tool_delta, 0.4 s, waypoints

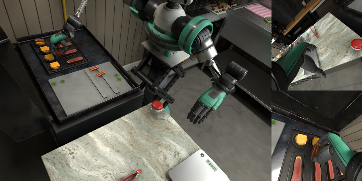R -354 782 994, 1 100 0, -98 1 -20, 29, tips 15 16 124, 15 75 125, 6 45 66, -10 42 58, -22 41 53. L 362 654 533, 0 100 0, 76 0 65, 96, tips 15 12 123, 21 -106 124, 4 -106 125, -13 -107 122, -28 -104 102. Base. Camera 848, 10 72 69, 99 -14 0

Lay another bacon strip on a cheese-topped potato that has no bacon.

R433573499500500508485t499506499i501494499m500500500r500500500l500500500 L500500500 B500500500
